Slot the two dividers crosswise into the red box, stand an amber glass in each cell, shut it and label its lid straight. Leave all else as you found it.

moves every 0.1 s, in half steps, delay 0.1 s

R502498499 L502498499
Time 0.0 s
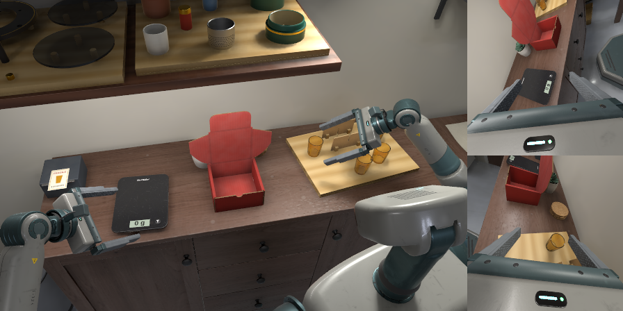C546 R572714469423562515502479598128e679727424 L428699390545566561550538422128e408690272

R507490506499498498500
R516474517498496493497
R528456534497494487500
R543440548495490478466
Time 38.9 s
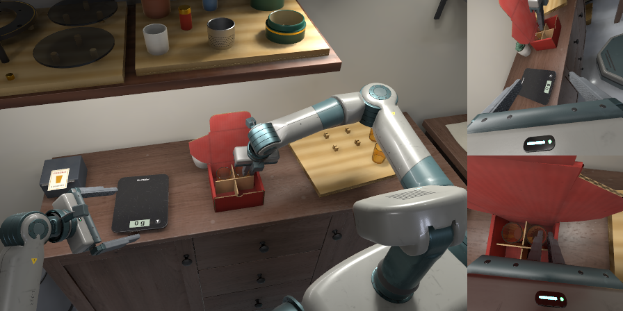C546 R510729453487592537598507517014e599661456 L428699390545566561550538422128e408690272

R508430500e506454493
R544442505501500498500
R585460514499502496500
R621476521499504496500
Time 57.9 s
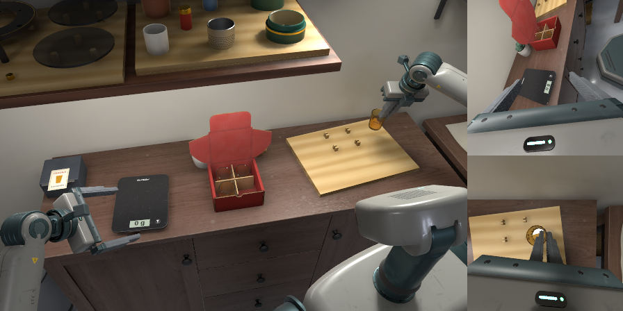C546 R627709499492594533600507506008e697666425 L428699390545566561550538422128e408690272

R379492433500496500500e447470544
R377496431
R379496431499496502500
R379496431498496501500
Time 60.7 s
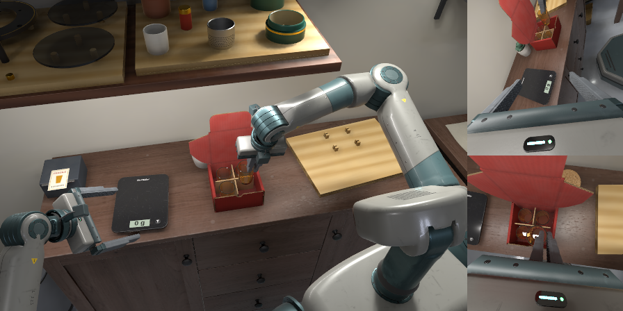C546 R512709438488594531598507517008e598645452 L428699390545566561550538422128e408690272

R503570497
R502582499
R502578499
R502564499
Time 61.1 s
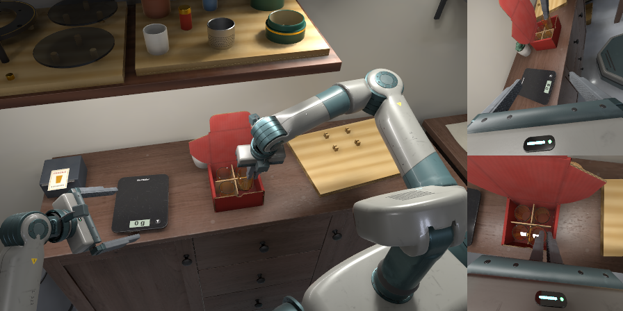C546 R512719438488594531598507517008e597650453 L428699390545566561550538422128e408690272

R502548499
R502536499500500500505
R502522499
hold
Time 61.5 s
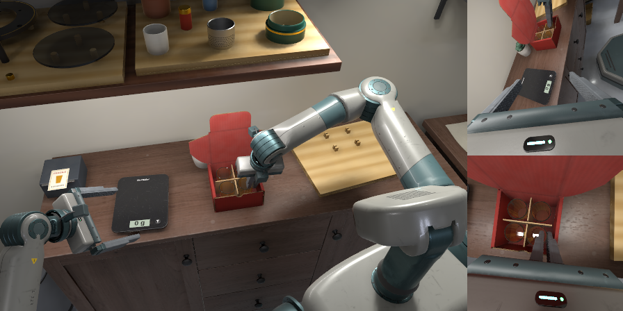C546 R512730438488594531598507517013e596657454 L428699390545566561550538422128e408690272

hold
hold
hold
hold
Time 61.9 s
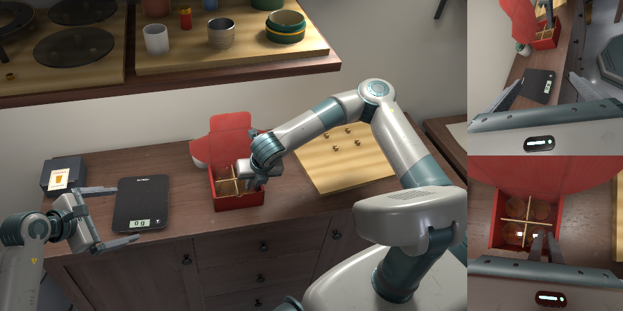C546 R512731438488594531598507517013e596658454 L428699390545566561550538422128e408690272

hold
R504498499
hold
hold
R504498501
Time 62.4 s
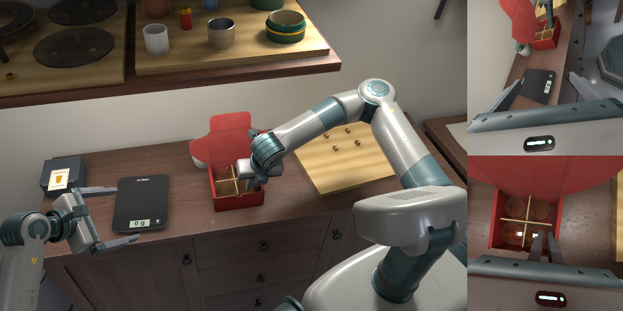C546 R512731438488594531598507517013e596658455 L428699390545566561550538422128e408690272

hold
hold
hold
hold
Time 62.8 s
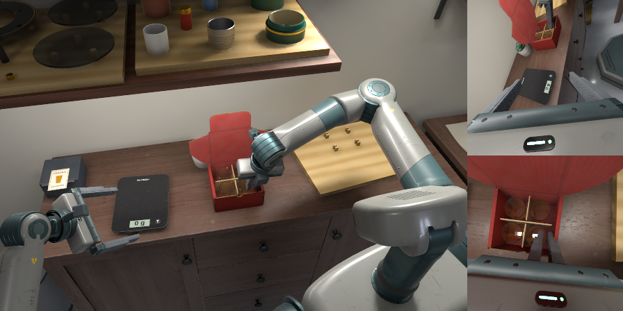C546 R512731438488594531598507517013e596658455 L428699390545566561550538422128e408690272

R502482499
R502464499
R502440499e504458493
R504430499500496500500
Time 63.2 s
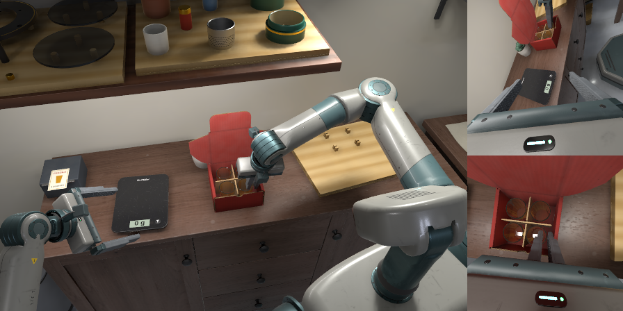C546 R512727438488594531598507517013e597655454 L428699390545566561550538422128e408690272

R513436507501484498500
R523452516499472496500
R531466523499462496500
R535470526499456496500
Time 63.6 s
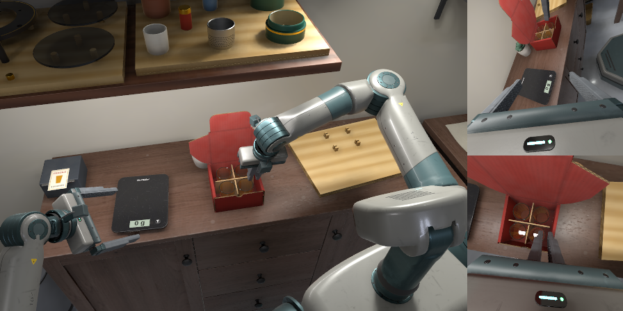C546 R514718439487594530597506525013e600650454 L428699390545566561550538422128e408690272

R535470526499454496500
R535470524500454494500
R535472524500454494500
R537472524500452494500
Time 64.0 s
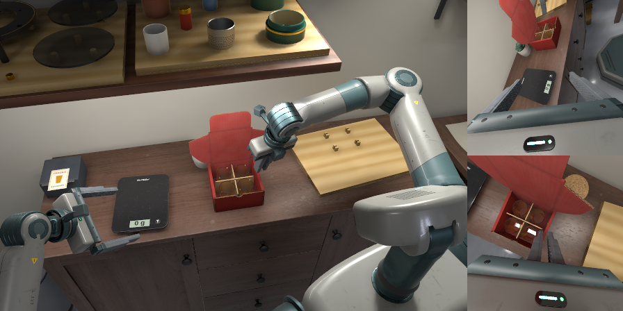C546 R519713443482595525587503549013e611649455 L428699390545566561550538422128e408690272

R537472526500452494500
R537470526500454494500
R534472527499454496500
R534474529499454496500
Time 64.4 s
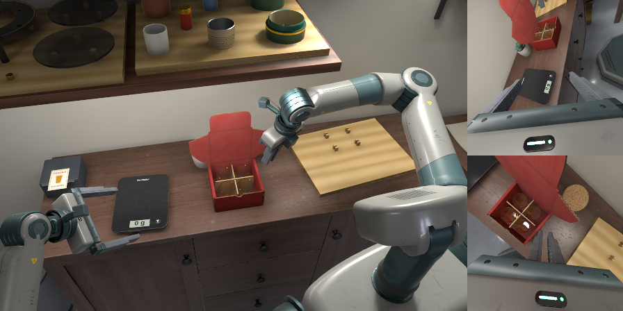C546 R526708448479596519568500574013e623650455 L428699390545566561550538422128e408690272

R533480531500454494500e542504498
R532484535500454494500
R530488537500452494500
R529490541500452494500
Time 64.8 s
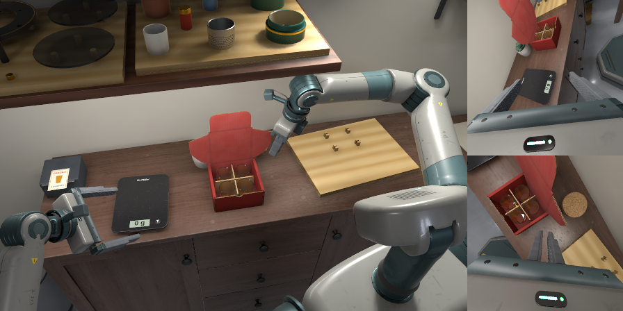C546 R531705454478597512545499589013e630651455 L428699390545566561550538422128e408690272

R528492542500452494500
R528494542500454494505
R528494542501454496500
R528494542501454496500
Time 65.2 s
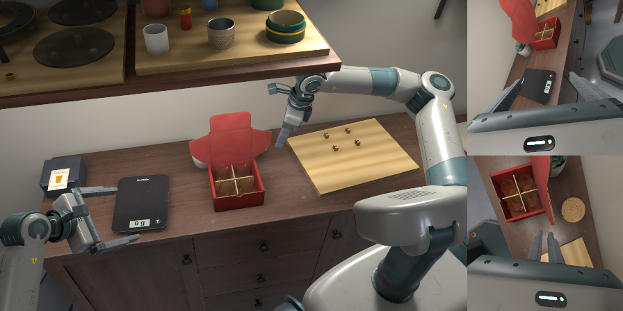C546 R535704461479598506519498598018e633654455 L428699390545566561550538422128e408690272

R528494542502454494500
R528494542500454494500
R528494542500454494500
R528494544500454494500
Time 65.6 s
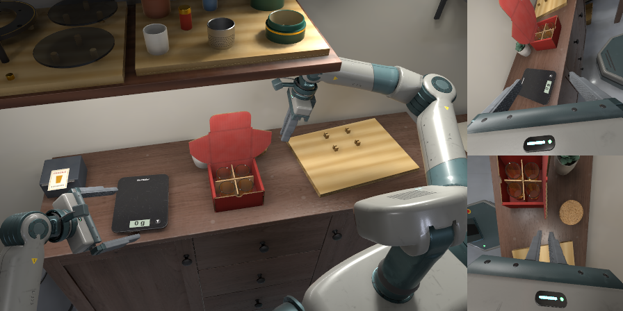C546 R540703469482598500491498600018e634656455 L428699390545566561550538422128e408690272

R530494543500454494500
R528492542500454494504
R524494535501462496500
R520494528501470496500
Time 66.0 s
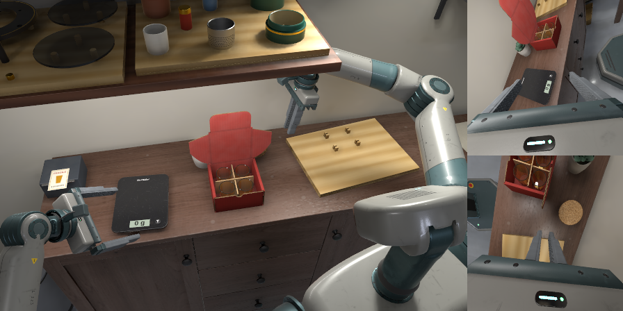C546 R544702476486599495465500594022e633656456 L428699390545566561550538422128e408690272

R512496516501482498500
hold
hold
hold
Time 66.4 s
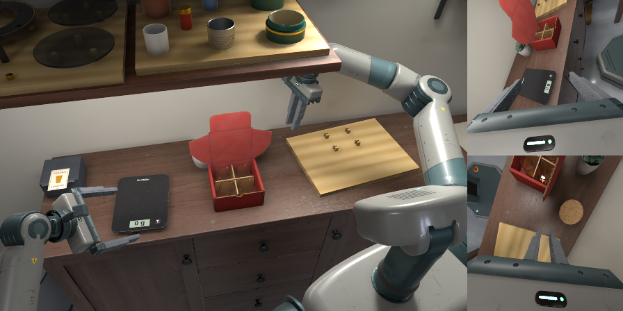C546 R546702479487599493455500589022e632657456 L428699390545566561550538422128e408690272

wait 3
B499503498
B496512491
B491524481
R500496494 B487537472
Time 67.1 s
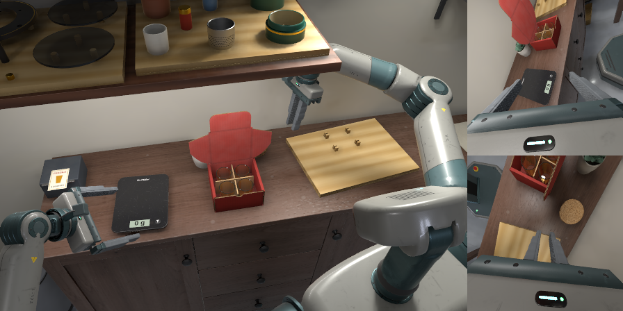C546 R547702478487599493457500590022e633657450 L428699391546566560548538421128e404690273

B485547466
B483554460
B482557457
B481557456
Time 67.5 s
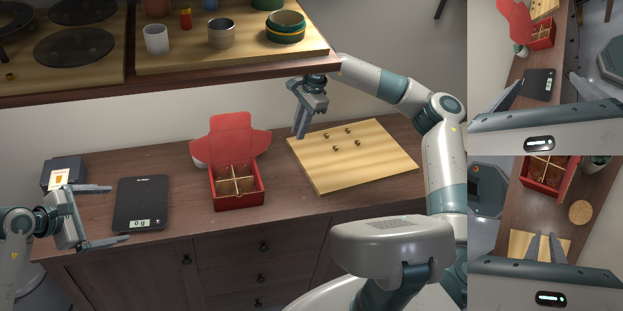C546 R549701463487599495467500594022e632657426 L421699390552566554539538416128e383690277

B482554458
B484549463
B487541469
B490531477
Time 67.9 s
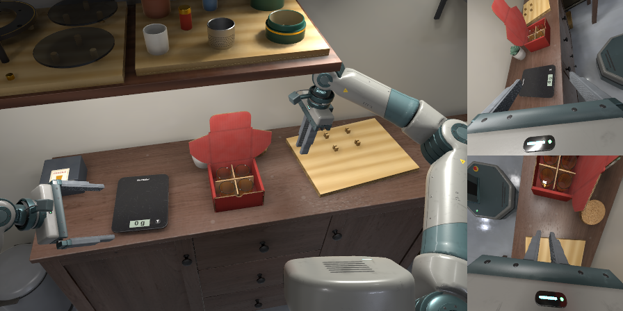C546 R550701448486599497479500598022e628657403 L414699391559565548529538412128e364690284

B494518486
hold
hold
hold
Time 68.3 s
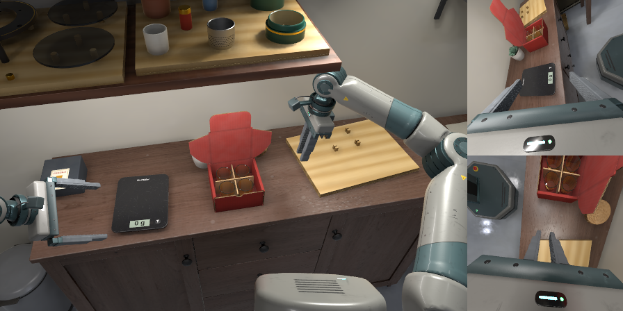C546 R550702444486599497482500598022e627657398 L412699392560566545525538411128e360691286

hold
hold
hold
hold
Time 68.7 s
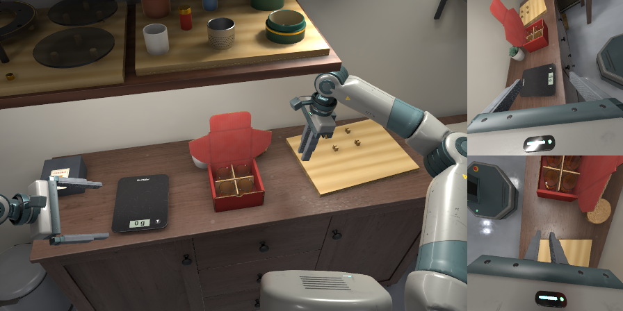C546 R551702444486599497482500598022e627657398 L412699392560566546525538411128e360690285

hold
R488502508 L517498517496500502500
R471506521 L531500537492502502500
R449508544 L552502564488502504500
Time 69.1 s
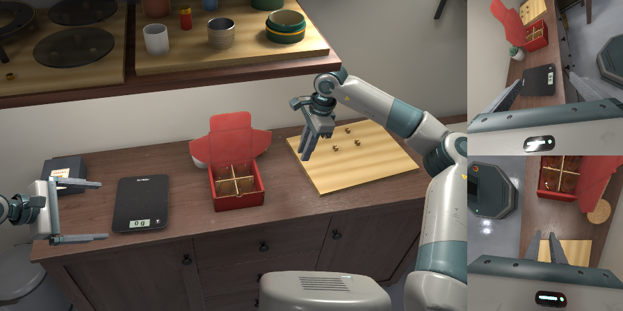C546 R550702445486599497482500598022e626657398 L413699393560566545525538411128e360691286

R438510562 L567502584484502505474
R438504576 L577500596480502507500
R445498582 L581500597480502507460
R460492573 L581500597480502507467
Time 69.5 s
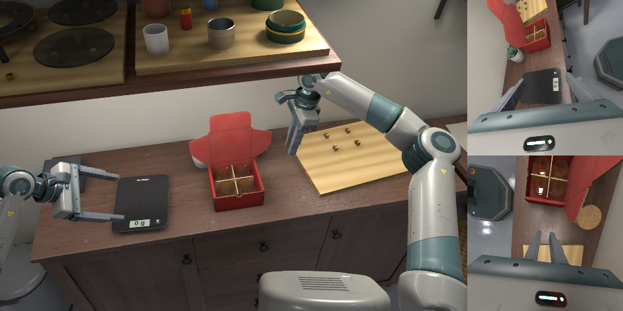C546 R539703456486599497482501598022e609656404 L424700408559572537523529407088e368698318

R474490557 L581500597480502507460
R487490532 L579498597480502507469
R496494514 L581500597482502507500
L581500597482502507500
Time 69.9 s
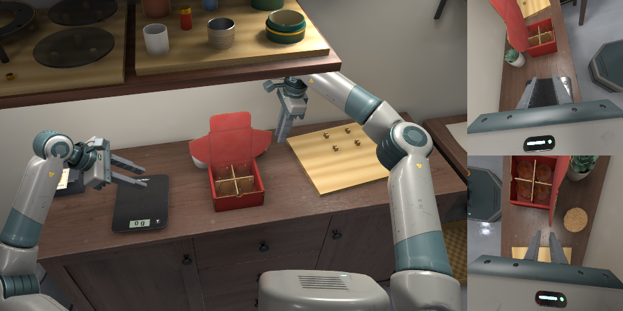C546 R535702465486599497482501598022e600655405 L435700423557577527521519404038e377696337

R502498500 L581500597482502507484
L579500597480502509500
L575502594482502507500
L567502582484502507500
